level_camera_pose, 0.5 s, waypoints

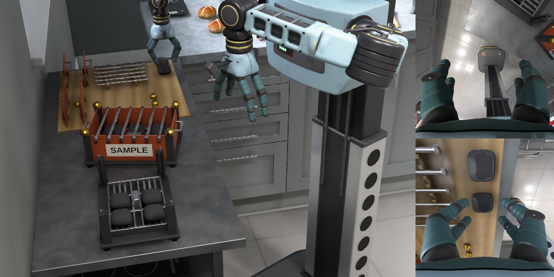R -189 891 2059, 0 100 1, 98 0 19, 52, tips 19 -34 131, 19 34 131, -19 34 131, -19 -34 131. L 50 664 1258, 0 100 0, -58 0 81, 112, tips 19 66 131, 19 -66 131, -19 -66 131, -19 66 131. Base. Camera 960, -2 51 86, 100 4 0
R453723765500600501598500519052t500500500i500500500m500500500r500500500 L512666565500600500442500581112t500500500i500500500m500500500r500500500 B500500500

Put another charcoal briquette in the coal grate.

R452732764500600500598500519052r500499500
